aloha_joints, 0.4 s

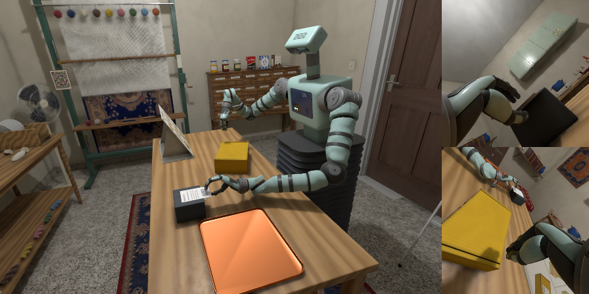R joints 35 43 -6 122 98 -112 36, 464 -199 164, 0 0 -100, 70 72 0, 0, tips 12 33 105, 18 40 105, 3 40 105. L joints 31 35 -32 78 -76 -38 137, 667 261 79, 91 -1 -42, -42 0 -91, 28, tips 13 -19 105, 18 -59 105, 3 -60 105. Torso joints 216. Base. Camera 788 1000 576, -22 -90 -39, -96 26 -6
[0.549, 0.616, -0.559, 1.358, -1.335, -0.670, 2.399, 0.35, 0.013, -0.019, 0.105, 0.018, -0.059, 0.105, 0.003, -0.060, 0.105, 0.609, 0.747, -0.111, 2.125, 1.712, -1.955, 0.622, 0.00, 0.012, 0.033, 0.105, 0.018, 0.040, 0.105, 0.003, 0.040, 0.105, 0.216, 0.000, 0.000, 0.000]

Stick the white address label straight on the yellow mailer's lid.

[0.557, 0.613, -0.560, 1.347, -1.336, -0.668, 2.400, 0.28, 0.013, -0.023, 0.105, 0.018, -0.057, 0.106, 0.003, -0.056, 0.105, 0.609, 0.747, -0.111, 2.125, 1.712, -1.955, 0.622, 0.00, 0.012, 0.037, 0.103, 0.018, 0.041, 0.105, 0.003, 0.041, 0.104, 0.216, 0.000, 0.000, 0.000]
